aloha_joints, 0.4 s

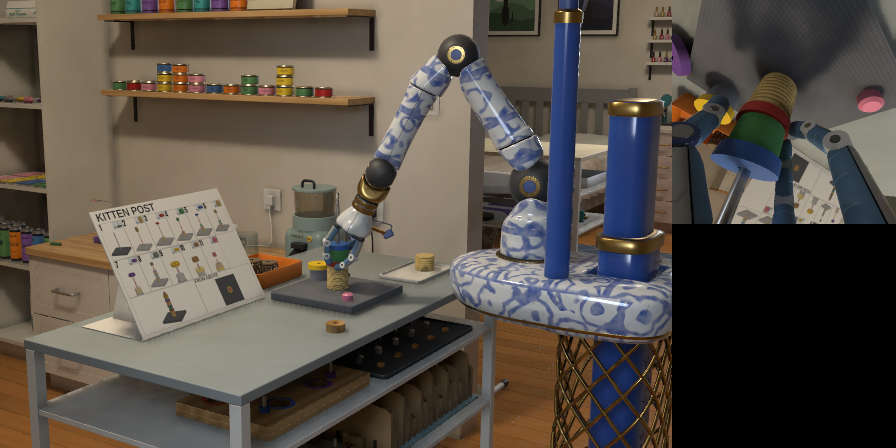R joints -13 26 8 128 -98 5 10, 504 148 98, 43 12 -89, -27 96 0, 51, tips 0 -72 147, 12 7 148, -12 7 148. Torso joints 510. Base. Camera -749 1999 620, 55 -81 -19, -83 -56 0
[-0.220, 0.457, 0.131, 2.232, -1.709, 0.083, 0.172, 0.36, 0.000, -0.072, 0.147, 0.012, 0.007, 0.148, -0.012, 0.007, 0.148, 0.510, 0.000, 0.000, 0.000]

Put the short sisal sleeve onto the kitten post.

[-0.219, 0.445, 0.141, 2.246, -1.716, 0.089, 0.185, 0.39, 0.000, -0.077, 0.146, 0.013, 0.008, 0.146, -0.013, 0.007, 0.147, 0.510, 0.000, 0.000, 0.000]
